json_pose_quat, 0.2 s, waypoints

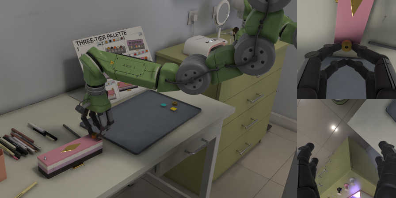R 436 -259 203, 0 0 -100, 60 80 0, 126, tips 18 -74 147, 18 74 147, -18 74 147, -18 -74 147. L 457 451 72, 2 -6 -100, 95 30 0, 17, tips 19 17 146, 18 -17 147, -18 -6 142, -18 7 143. Base. Camera -418 964 695, 69 -57 -44, -61 -79 6
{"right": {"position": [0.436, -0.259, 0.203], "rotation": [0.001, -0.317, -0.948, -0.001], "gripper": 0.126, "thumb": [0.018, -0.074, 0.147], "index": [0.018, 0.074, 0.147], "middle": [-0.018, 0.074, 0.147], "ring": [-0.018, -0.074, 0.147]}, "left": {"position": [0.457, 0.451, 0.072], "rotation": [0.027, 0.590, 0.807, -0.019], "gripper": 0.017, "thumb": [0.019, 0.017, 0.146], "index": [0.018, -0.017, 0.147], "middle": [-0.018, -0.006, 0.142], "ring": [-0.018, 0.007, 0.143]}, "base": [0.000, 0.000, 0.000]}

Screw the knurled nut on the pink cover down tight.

{"right": {"rotation": [0.000, -0.317, -0.948, -0.002]}, "left": {"position": [0.461, 0.453, 0.072], "rotation": [0.029, 0.495, 0.868, -0.016], "gripper": 0.019, "ring": [-0.018, 0.009, 0.143]}}
